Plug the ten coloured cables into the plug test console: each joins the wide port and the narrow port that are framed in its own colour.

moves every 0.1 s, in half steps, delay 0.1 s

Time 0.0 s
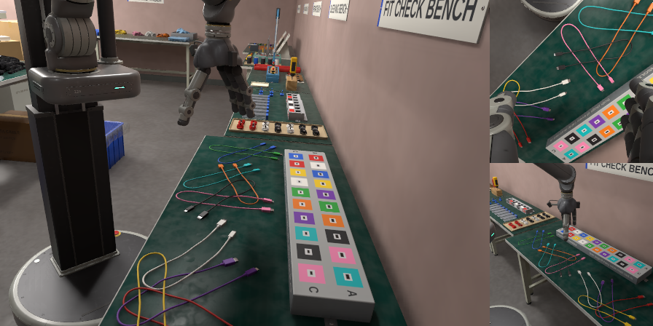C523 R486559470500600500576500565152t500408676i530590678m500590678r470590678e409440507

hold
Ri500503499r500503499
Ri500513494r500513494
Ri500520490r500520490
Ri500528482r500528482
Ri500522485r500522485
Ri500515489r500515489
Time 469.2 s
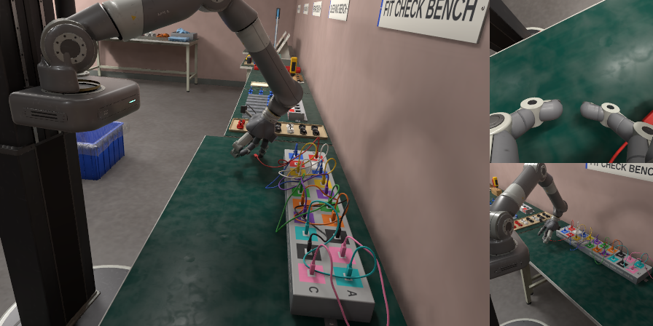C523 R501620551447584509547520586022t500476658i530624657m500522660r470624657e477490520

R446498469e485464491
R448498467e487466489
R456500468500500500500e489472491
R464500472
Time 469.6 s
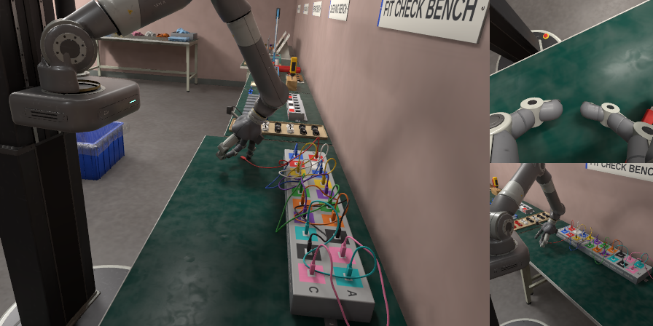C523 R490620545447584509547520586022t500476658i530624657m500522660r470624657e474482518

R473500475r500501500
R481498481
R494490492
R504478504
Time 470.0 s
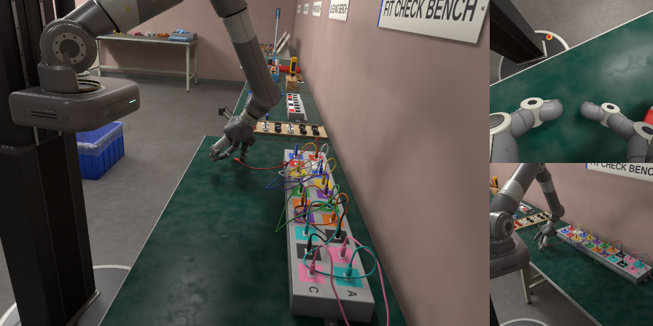C523 R484620540447584510547520586022t500476658i530624657m500522660r470625656e472478516

R506458506
R502446502
R500462500
R498488498
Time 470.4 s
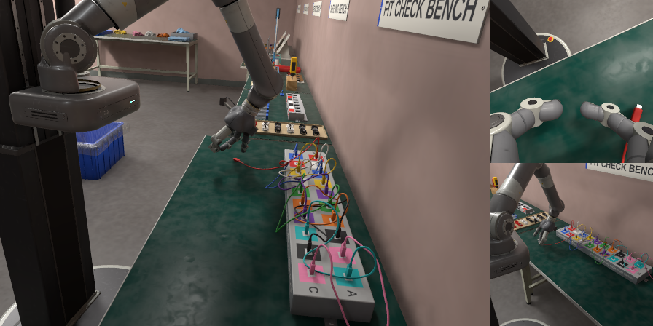C523 R485611541447585510547520586022t500476658i530624657m500522660r470625657e469472514

hold
R500500500
R500496500
R504478500
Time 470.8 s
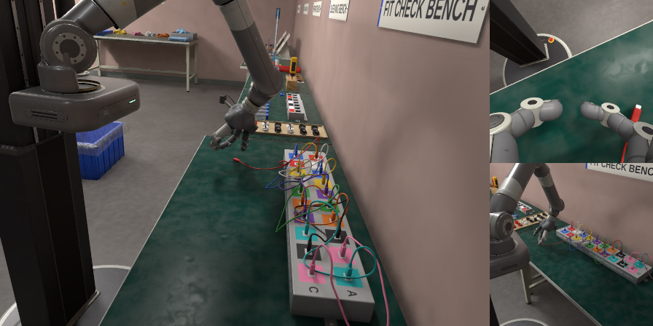C523 R485610541447584509547520586022t500476658i530624657m500522660r470625657e468471514

R510458501502502500500
R523452511514512501500
R533462520526524503500
R544492528534534502500
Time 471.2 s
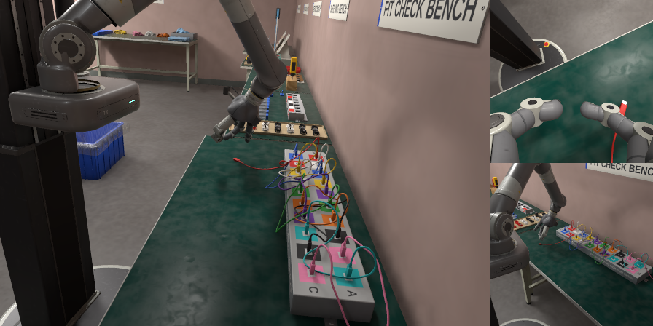C523 R490601543448582523555512583022t500476658i530624657m500522660r470625657e468467507

R548520534540540504500e543534440
R548540536542540504500
R546552534540538504500
R540560528538534504500
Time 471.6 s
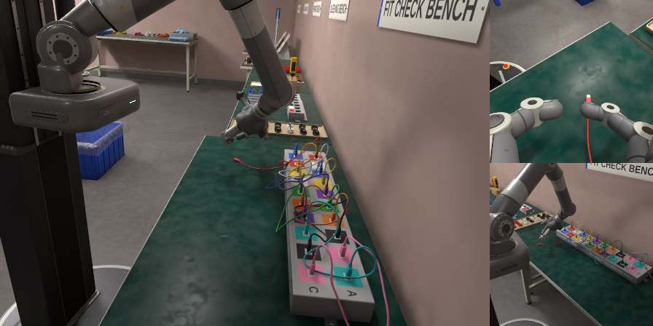C523 R500608552457569559576492564022t500476658i530624657m500522660r470625657e478478494

R531564522532530504500
R519558515522520503500
R508548508512510501500
R502528504504506500500
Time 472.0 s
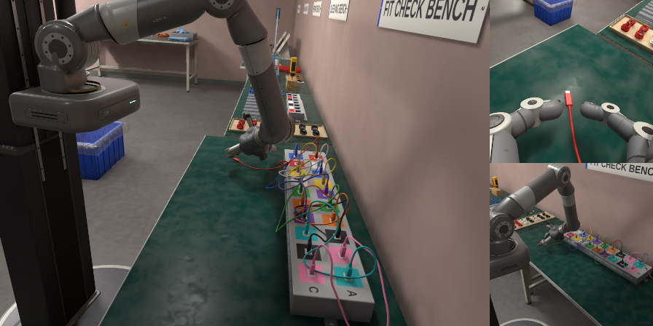C523 R505619556465556575585485551022t500476658i530624657m500522660r470625657e486491485

hold
hold
hold
hold
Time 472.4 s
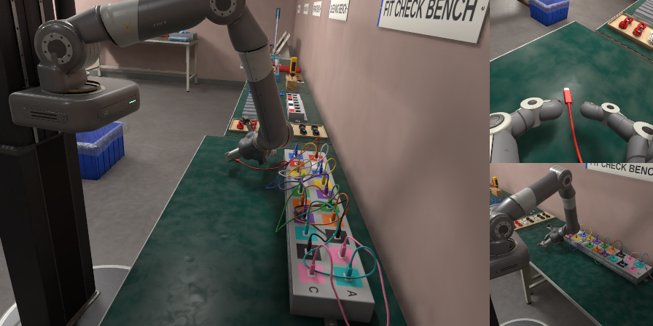C523 R505621556466556576586485549022t500476658i530624657m500522660r470625657e487495484

R497506510
R491512521
R489518525500500498500
R491520521
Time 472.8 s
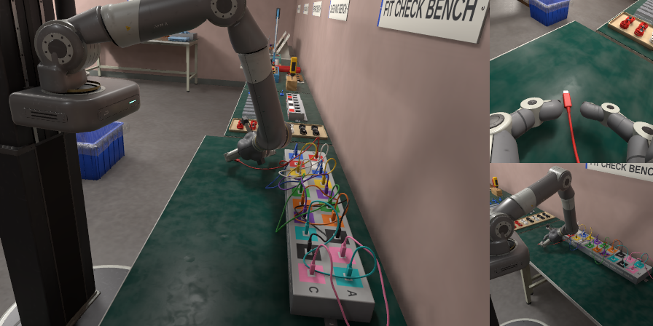C523 R504623559466556576586484549022t500476658i530624657m500522660r470625657e488496485

R495520512
R498518506
R498514502
R500510500e501504510
